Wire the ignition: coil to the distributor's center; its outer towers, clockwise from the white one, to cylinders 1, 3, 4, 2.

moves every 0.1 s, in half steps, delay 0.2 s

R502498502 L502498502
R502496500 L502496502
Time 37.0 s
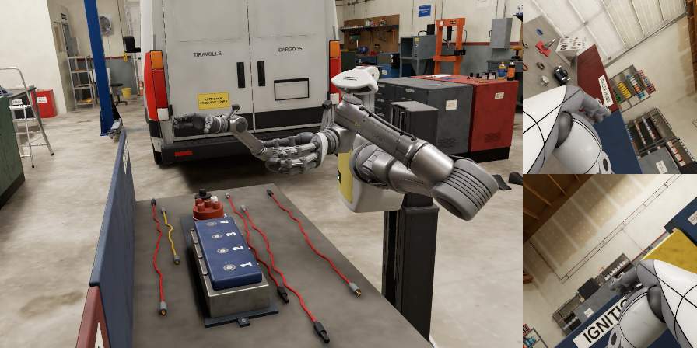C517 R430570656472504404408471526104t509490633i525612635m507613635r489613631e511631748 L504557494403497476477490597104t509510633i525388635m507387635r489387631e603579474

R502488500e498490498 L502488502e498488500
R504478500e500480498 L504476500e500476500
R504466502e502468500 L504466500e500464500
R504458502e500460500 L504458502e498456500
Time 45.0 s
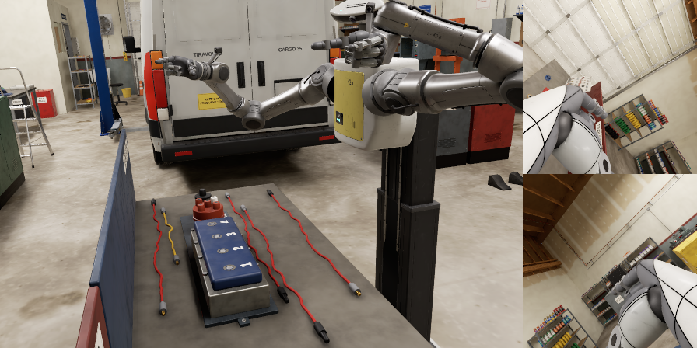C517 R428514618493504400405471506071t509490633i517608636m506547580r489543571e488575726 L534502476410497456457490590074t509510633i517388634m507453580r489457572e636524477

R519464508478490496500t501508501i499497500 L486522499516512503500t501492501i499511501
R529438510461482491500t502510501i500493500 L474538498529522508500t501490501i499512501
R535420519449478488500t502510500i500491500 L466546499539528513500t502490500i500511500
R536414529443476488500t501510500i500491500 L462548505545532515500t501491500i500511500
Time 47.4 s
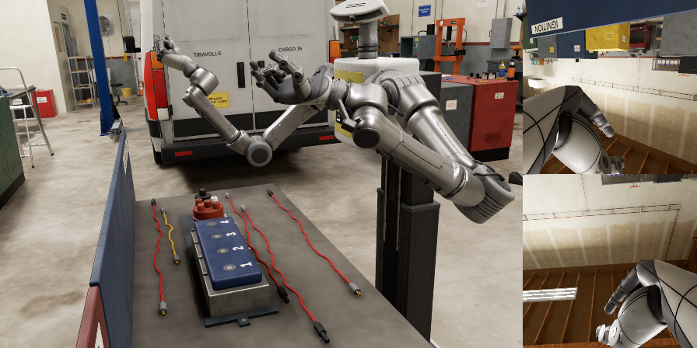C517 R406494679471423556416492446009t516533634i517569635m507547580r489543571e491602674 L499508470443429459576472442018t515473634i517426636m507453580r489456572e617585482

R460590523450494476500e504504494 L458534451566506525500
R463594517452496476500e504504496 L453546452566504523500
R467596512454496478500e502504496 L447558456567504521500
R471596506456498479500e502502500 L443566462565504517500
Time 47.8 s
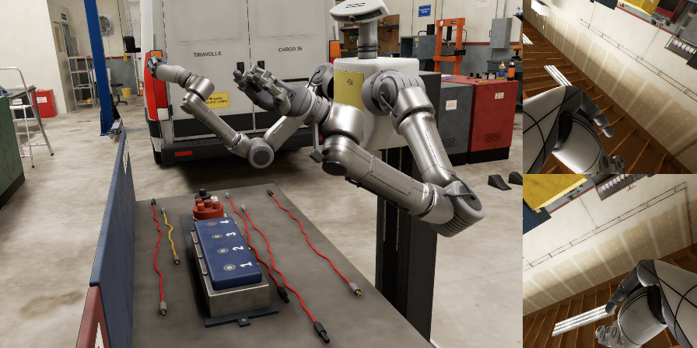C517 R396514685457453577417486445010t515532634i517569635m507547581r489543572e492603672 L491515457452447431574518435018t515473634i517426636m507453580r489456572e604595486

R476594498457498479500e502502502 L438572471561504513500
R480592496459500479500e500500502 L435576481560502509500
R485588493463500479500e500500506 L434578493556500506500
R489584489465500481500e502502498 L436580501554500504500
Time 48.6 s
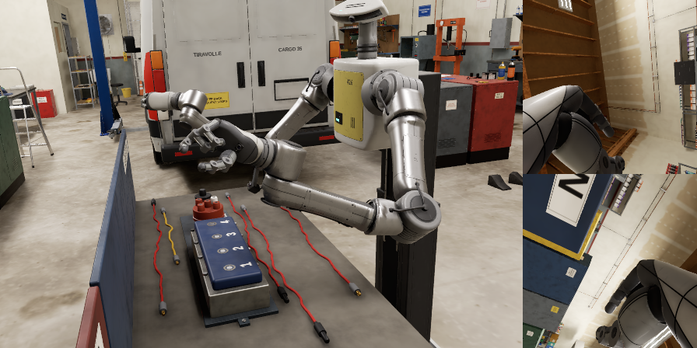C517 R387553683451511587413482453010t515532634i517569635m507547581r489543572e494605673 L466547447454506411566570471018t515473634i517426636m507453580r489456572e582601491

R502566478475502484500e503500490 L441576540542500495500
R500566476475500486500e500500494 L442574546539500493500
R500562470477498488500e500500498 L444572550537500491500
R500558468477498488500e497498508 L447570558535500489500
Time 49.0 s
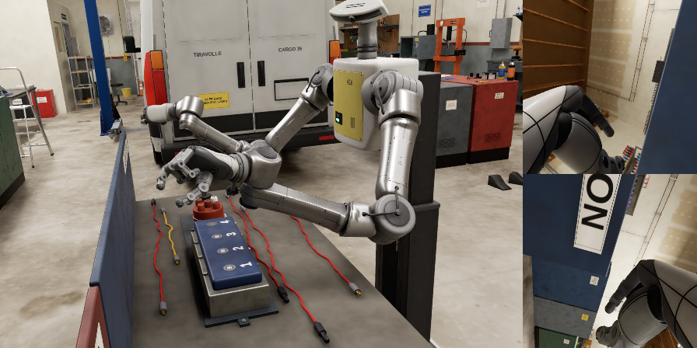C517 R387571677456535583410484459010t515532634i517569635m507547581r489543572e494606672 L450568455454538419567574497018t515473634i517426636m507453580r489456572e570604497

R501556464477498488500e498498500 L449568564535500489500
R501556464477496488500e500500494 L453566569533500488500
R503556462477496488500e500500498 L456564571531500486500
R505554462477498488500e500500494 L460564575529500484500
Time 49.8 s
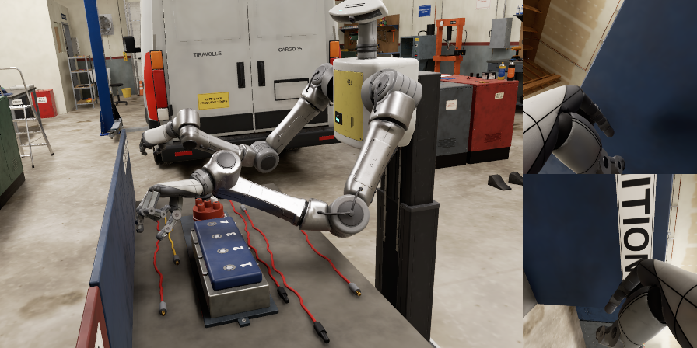C517 R387596661462564566409486461010t515532634i517569635m507547581r489543572e496607672 L431597481465575445579556526018t515473634i517426636m507453580r489456572e549609516

R515552459477500486500e501500492 L479552593522500480500
R519552457477502486500e500500494 L485548595520500477500
R521552456477502484500e500498494 L491546598518498475500
R521552456479504484500e498498500 L494542602516498475500e458484545
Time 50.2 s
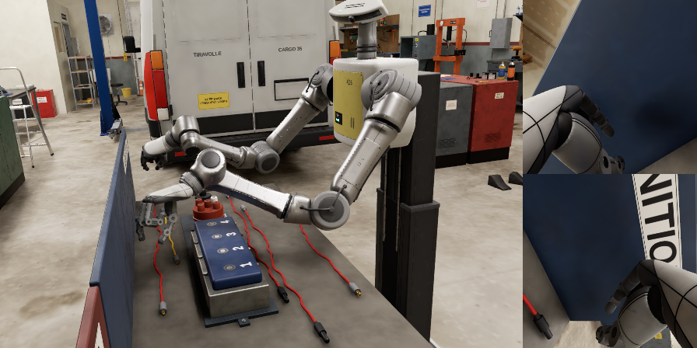C517 R390610651470579554408490463010t515532634i517569635m507547581r489543572e496608672 L425612503479589460586536536018t515473634i517426636m507453580r489456572e540609527

R524552454479504484500e498498496 L500540604516500473500e460478527
R526552454479504484500e498498500 L504536601514500473500e461470511
R528548454479504484500e500500494 L511532593510498473500e461468509
R525544464481504487500e503502492 L514530575506498476500e467470506
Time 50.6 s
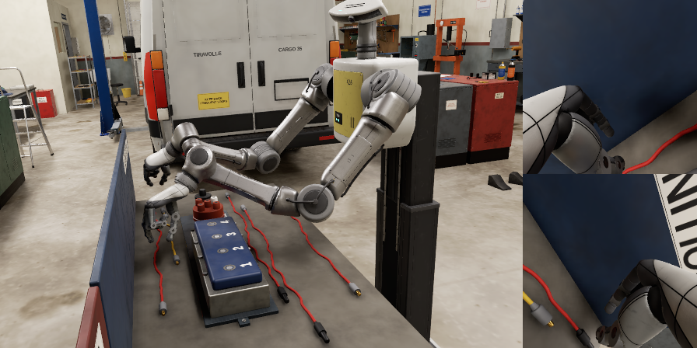C517 R394620642479587544406494467010t515532634i517569635m507547581r489543572e497608672 L424620522494595470590518540018t515473634i517426636m507453580r489456572e532607536

R518542475489502491500e500500502 L510530549505500484500e480480500
R509534489494502496500e495498514 L506528523503500492500e490492501
R504518498 L504518506
hold
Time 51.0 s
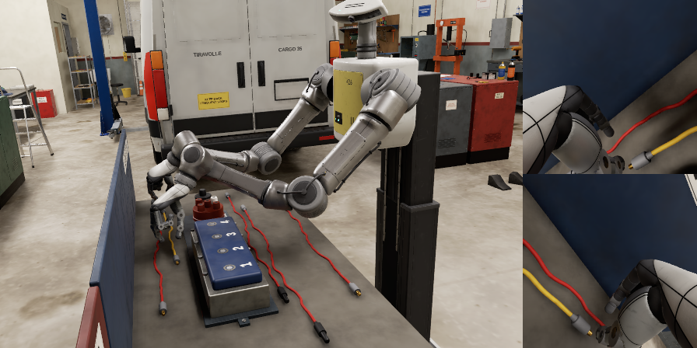C517 R399632634489594533405500470010t515532634i517569635m507547581r489543572e498609672 L427628538511596474591501541018t515473634i517426636m507453580r489456572e527602537

hold
hold
hold
hold
R504496500 L504496500
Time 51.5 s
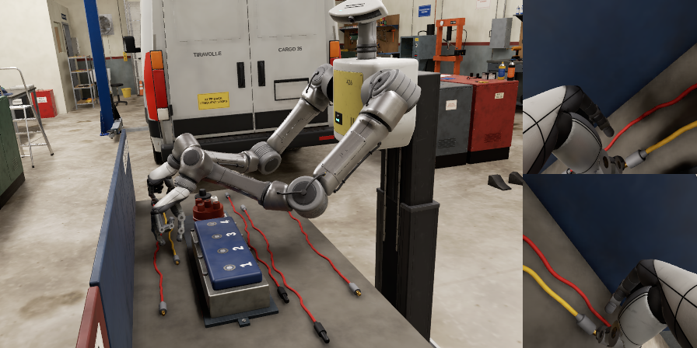C517 R399633634490594533405500470010t515532634i517569635m507547581r489543572e498609673 L427630539511596475591500541018t515473634i517426636m507453580r489456572e527603537

R504494500
hold
hold
hold
R502514498 L506516500
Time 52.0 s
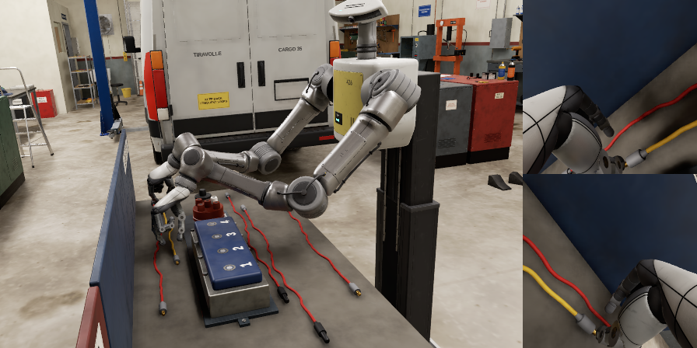C517 R400633634490594533405500470010t515532634i517569635m507547581r489543572e498609673 L427630539511596475591500541018t515473634i517426636m507453580r489456572e527603537

R502530498500502500500 L510536499500502500500
R502538498 L514548499
R502536498500502500500 L512544499
R504530498 L508538501
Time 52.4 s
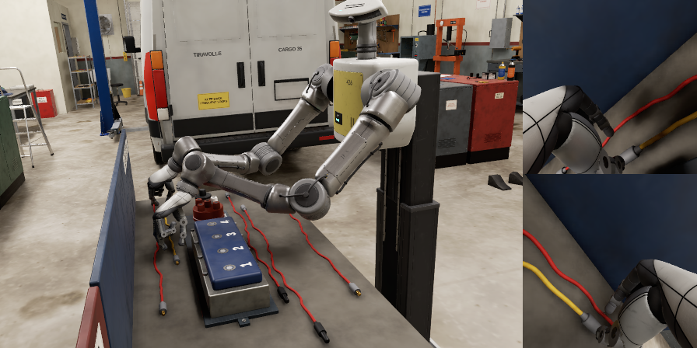C517 R400637633490594533404500471010t515532634i517569635m507547581r489543572e498610673 L428635539511596474591500540018t515473634i517426636m507453580r489456572e528604537

R504524498 L504528500502502500500
R502518500 L504522500
R502512500 L504516500500500500500
R502506500 L502508500
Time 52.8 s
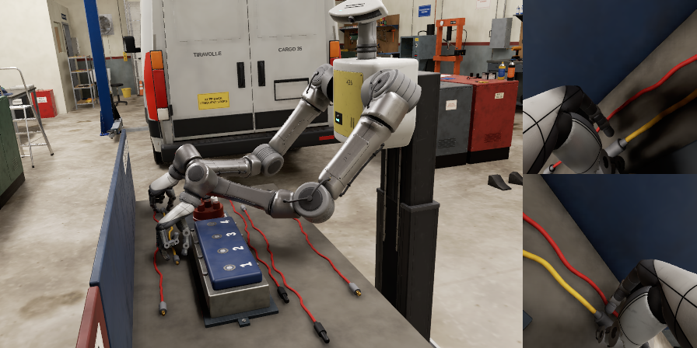C517 R400643633491594533404500472010t515532634i517569635m507547581r489543572e500611672 L429642539511596475592500540018t515473634i517426636m507453580r489456572e531607538

R504504500 L502502500
hold
Rt500502500 Lt500499500i499502500
Rt501505500i500496500 Lt501496500i500505500
Li500506500
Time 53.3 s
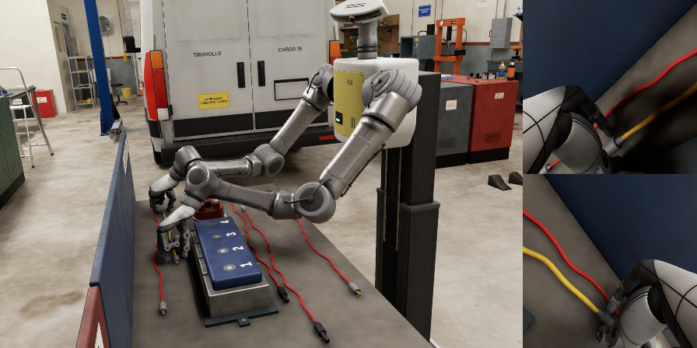C517 R400644633490594533404500471010t515532634i516569635m507547581r489543572e500611672 L429644539511596475592500540018t515473634i516426636m507453580r489456572e531607538

Rt501506500 Lt501496500i501507499
Rt501506500i501495500 Lt501497500i501507499
Rt501507499 Lt501497501i501506500
Rt501504499i500499500 Lt500497500
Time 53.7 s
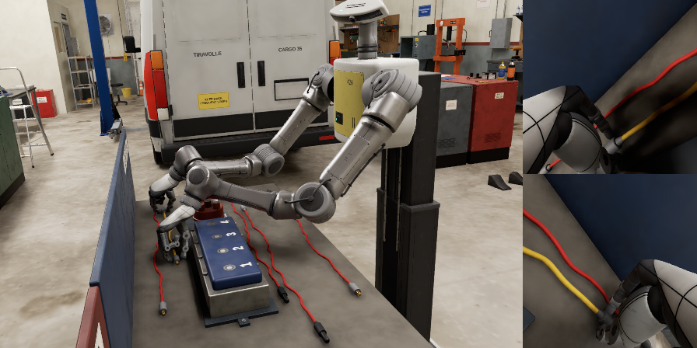C517 R400644633490594533404500471007t516533635i517566635m507547580r489543572e500611672 L429644539511596475592500540011t515469634i516431635m507453580r489456572e531608538

Rt502519494i502486495m500500498r500500498 Lt501496500i501505500
Rt504533486i505472487m500500496r500500497 Lt501495500i501507500
Rt506543478i508462478r500500497 Lt500500499i500503499
Rt506542479m500500497r500500497 Lt501486495i503518493m500500498r500500498
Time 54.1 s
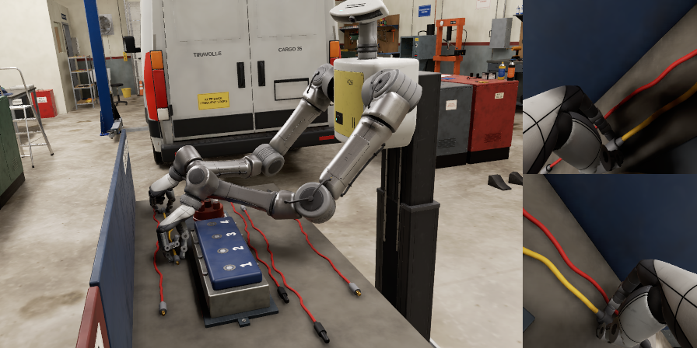C517 R400644633490594533404500471005t516535635i517565635m507547580r489543571e500611672 L429644539511596475592500540007t516466634i517433636m507453580r489456572e531607538

Rt505541479m500500497r500500497 Lt503471488i506531485m500500496r500500497
R502502500t505541479m500500497r500500497 L502498500t505460480i508539477r500500497
R502486500t505541479m500500497r500500497 L502482500t505460480i508538478m500500497r500500497
R504466498498500500500t505541479m500500497r500501497 L500462502502500500500t504464483i507535481m500500497r500500497
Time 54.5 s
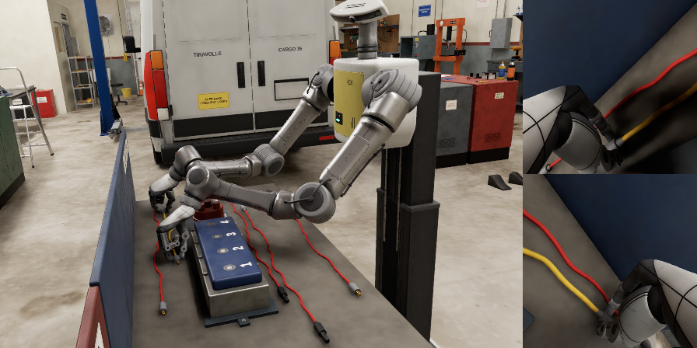C517 R400644633490594533404500471002t516537634i517564635m507548575r489543567e500611672 L429644539511596475592500540003t516464634i517437635m507453578r489456569e531608538

R511448485490504499500t505538482i507465481m500500497r500501497 L493448515510498505500t503472488i505529486m500500497r500500497
R522444474480506500500t503530487i505472486m500500497r500501497e494492502 L486446531517498509500t502480493i504521492m500500497r500500497e482482505
R531448466470508500500t502523492i503479492m500500497r500501497e497498512 L477448538525496514500t502482494i503519493m500500497r500499497e479476492
R536456471466508499500t503526490i504476490m500500497e509508509 L471454536531496516500t501482494m500500497r500499497e483478489
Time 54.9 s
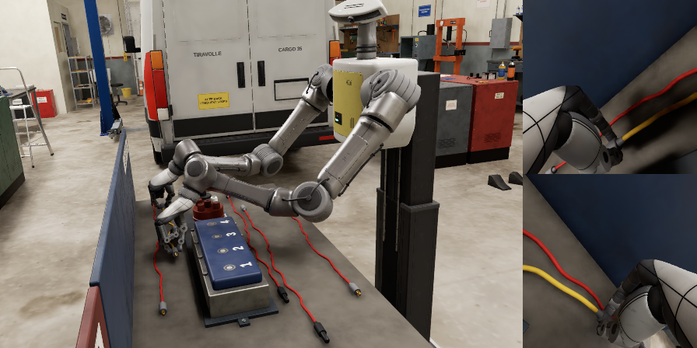C517 R401637631491596528404499473003t516537634i517564635m507548572r489544563e500611672 L428637541509597480591500541003t516464634i518437635m507453574r489456566e530607538

R538462475464510499500t503530487i505472487m500501497r500501499e520516500 L475462532533496517500t502481493i500522491m500500497r500499497e490490499
R540464477464510499500t504534485i507468484r500502499e521518508 L482464531533496517500t503476491i503525489m500500497e498500506
R541466483464510499500t504537482i507465481e519516517 L490466529533494517500t503472489i505529487m500499497r500499498e502502496
R541466487464510499500t505540480i507462478e523518516 L494466530533494517500t502479493i504522491e507502486
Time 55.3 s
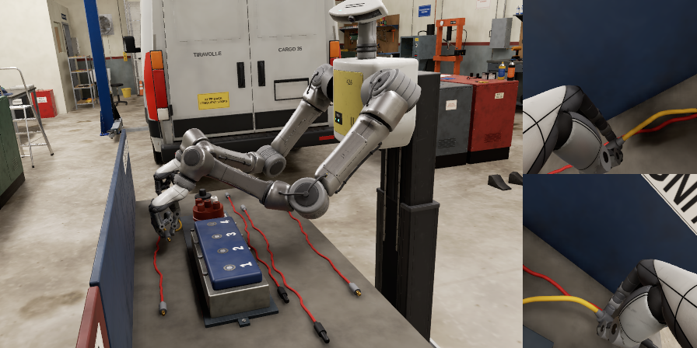C517 R407629625492599508402494479003t516537634i517564635m507548568r489545560e502613674 L422629548500600498590501543003t516464634i517436636m507453571r489455562e528603537

R541466489464510499500t505540479e525516516 L500468528533496517500t502483494i503519492m500499498r500499499e513508489
R541466491462510497500t505540479e524516522 L506468527533496519500t502483494
R541466493462508497500t505540480e529518514 L512466525533496519500t502482494
R539464493464508499500t505540480e534522503 L516466525533496517500t502482494
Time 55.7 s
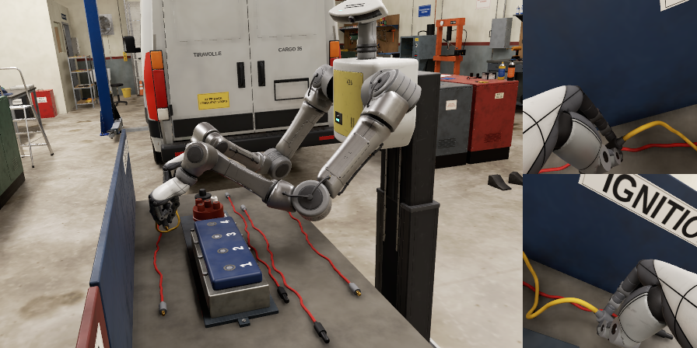C517 R416622620491597479401489490003t516537634i517564635m507549567r489547560e508617678 L420621556486596524588501547004t516464634i517436636m507451568r489454560e529605536

R538466495464510499500t505540480e534520507 L522466526533496517500t502482494e528522498
R538466495464510499500t505540480e531516516 L528466526533496517500t502482494i503519493e531520486
R538464497464510499500t504537482i507464480e533516513 L532464527533496517500t502478492i504523491e537524495
R538464497464508499500t503530487i505471486m500500499e533516513 L536464529533496517500t502479492i504522491e538530507
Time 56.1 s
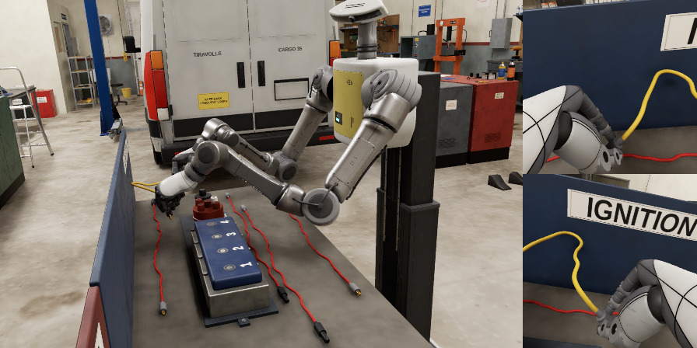C517 R424614618490589455401489500003t516537634i517564635m507549567r489547560e515622680 L423614563473585545586501550004t516464634i517436635m507451567r489454560e536610536

R536464497464508499500t502522492i504478491r499500499e533514519 L542466529531494516500t502480493i504521492e542528497
R534466499464510499500t502519494i503481493e530514524 L546466530531494516500t502480493e546528496
R534466497464510499500t502519493r499500500e532512523 L550468530533496517500t503476491i505525489e549532512
R534468497464508499500t502522492i500479491m500500501r500500501e537512521 L552470530533496517500t503472489i504529487e555532512
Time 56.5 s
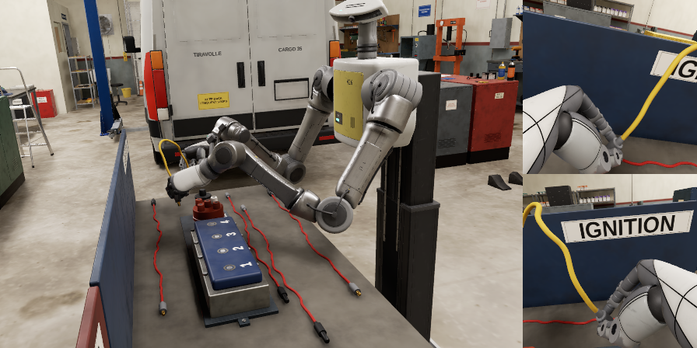C517 R431606616486574434401490510003t516537634i520564636m507549566r489547559e523625684 L430606569462569561584499554004t516464634i517436636m507451567r489454560e544616536

R532472496464508501500t502520493i502481492e539512517 L556474530533496517500t504469486i507532484e560530507
R530478496464510501500t502520493e541514515 L558478530533496517500t504465484i507536481e564530503
R526486496464510499500t502522492i504479491e545514511 L558488528531498516500t505462481i508539478e568530507
R522496496466508499500t502520494i503481493e547512510 L552498528529498516500t505462481e569528521
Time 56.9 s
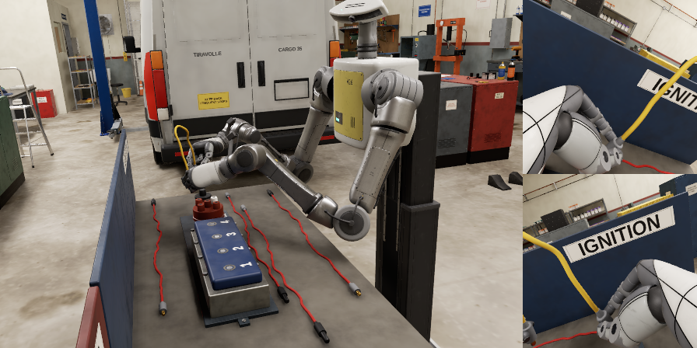C517 R438599615481554418402494519004t516537634i517564635m507549567r488547560e531628689 L440599576452548574583496556003t516463633i517436635m507451567r489454560e556623537

R516516497472506500500t502520494e547512512 L539516519525498512500t505462481e563524519
R510534499480506500500t502520494e548512504 L523534512519498509500t505463481e552516506
R504542498488502501500t502520493e538508501 L510542505t504466483i507537480e536508497
R502540498t502519493e521502510 L504542500t503473489i506530486r500499499e524504500
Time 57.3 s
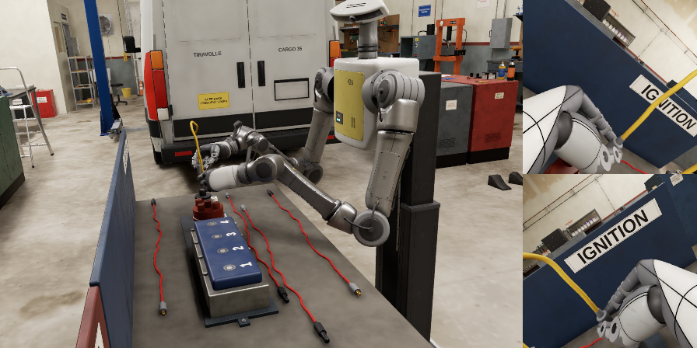C517 R441599614476535409403499525004t516537635i517565635m507549567r489547560e541631691 L449599581447528580582493557003t516463633i517436636m507451567r489454560e571629541

R502524500500500500500t502519493e507500515 L502526500t502481493i504522491m500499499
R502508502t502519493 Lt501484495i503520493
Rt502519493 L502498502500500500500t502483494
R502498500t502519493 Lt502483494m500501501
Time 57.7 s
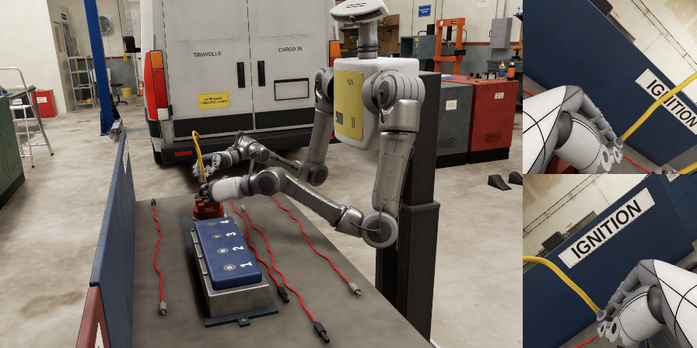C517 R442606614476532408403500526004t516537635i517565635m507549567r489547560e546632693 L450607581446525580582493557004t516463634i518436636m507451567r489453559e577630541

Rt502519493 Lt502482494i503519492r500501501
Rt502519493i504480492 Lt502482494
Rt502519493 Lt502482494
Rt502519493 Lt502482494
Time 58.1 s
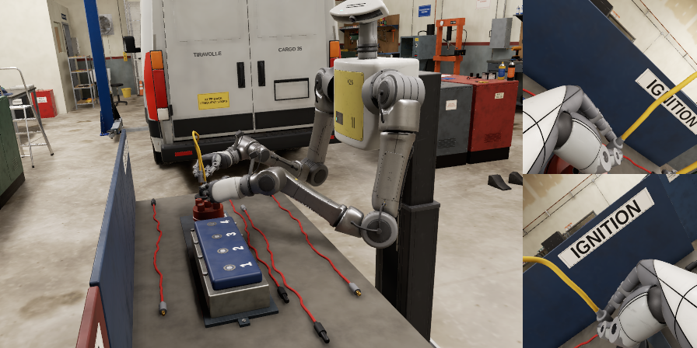C517 R441606614476532408403500526004t516537634i517565635m507549567r489547560e546632693 L450607581446525580582493557004t516464634i517436636m507452567r489453560e577631541

Rt502519493 Lt502482494
Rt502519493 Lt502482494
Rt502519493 Lt502482494
Rt502519494 Lt502482494
R502502500502500496500t502520494 L504500498496500500500t502482494
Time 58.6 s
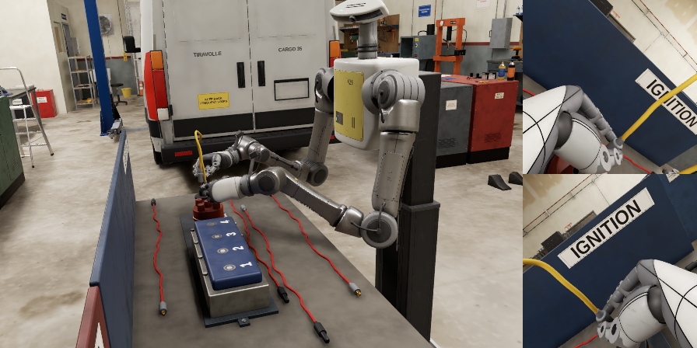C517 R441606614476532408403500526004t516536634i519564635m507549567r489547560e546632693 L450606582446525580582493557004t516464634i517436635m507452567r489454560e577630541

R504504500505500492500t502520494 L504502498492500499500t502482494
R504504498507500490500t502520493 L502502498490500499500t502482494
R504504498507500492500t503520493 L502502498490500499500t502482494
R502506498504500494500 L502504498492500497500t502482494
R502506500502500496500 L504504498t502482494
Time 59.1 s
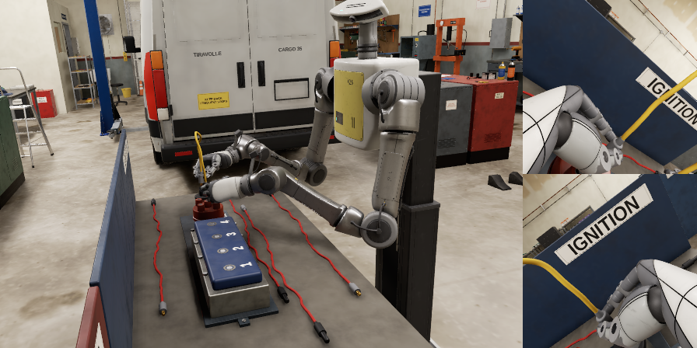C517 R442607614477535409403504526004t516536635i519564635m507549567r489547560e545632693 L450607581446529579582495557004t516464634i517436635m507452567r489454560e577630540

R502508500502500498500 L504506500498500500500t502482494
R502510500 L502508500t502482494
R502510500 L502508500t502482494
R502508500 L502508500498500500500t502482494
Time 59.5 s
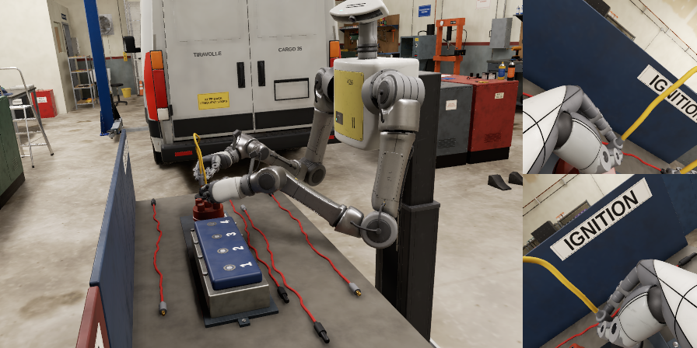C517 R442609614478538410404506526004t516537635i519564635m507549567r489547560e544632693 L450609581446532578582496558004t516464634i517436635m507452567r489454560e577630540

R502504500508500499500 L502504502490500493500t502482494
R502500498516500495500 L500500502481500487500t502482494
R500498498521498494500 L500498502475502482500t502482494
R500500498521498494500 L500500502475502482500t502482494
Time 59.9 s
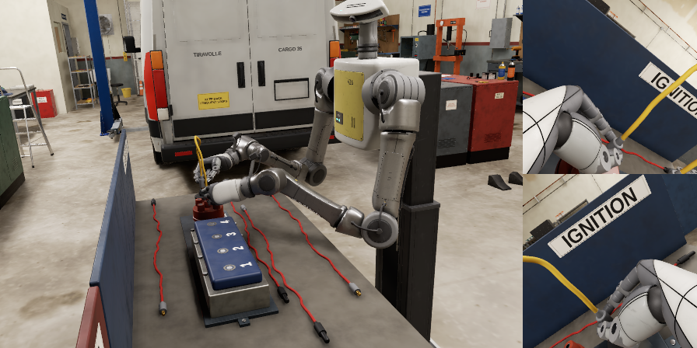C517 R442611614479540411404506526004t516537635i519564635m507549567r489547560e544632693 L450610581447535577582497558004t516464634i517436635m507452567r489454560e576630540

R500508498t504524491i502477490 L500506502t502478492i504523491
R500514500506500498500t505528489i503473488 L500514502494500496500t503474489i505526488
R502518500t506532486i505470485 L502518500t504470487i506530485
R502522500t506535484i507466483 L500522500t504467485i507534483
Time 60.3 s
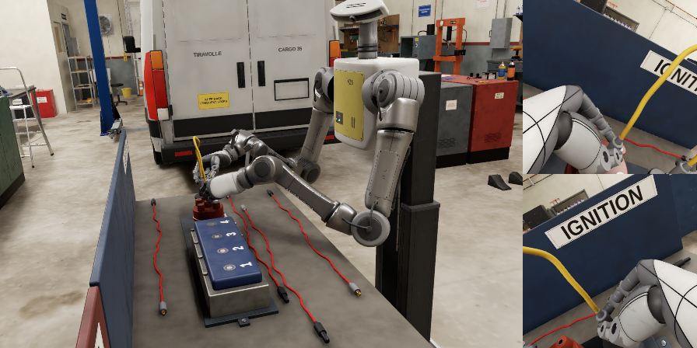C517 R442612613481552416404506526004t516537635i518564635m507549567r489547560e538630694 L450611581452551571582497558004t516464634i517437635m507452567r489454560e570627536

Rt507538481i508463479 Lt504464483i507537480
R500514500t507540480i508462478 Lt505462481i508538478
Rt507540480 L500512500t505462481
Rt507540480 Lt505462481e503498492
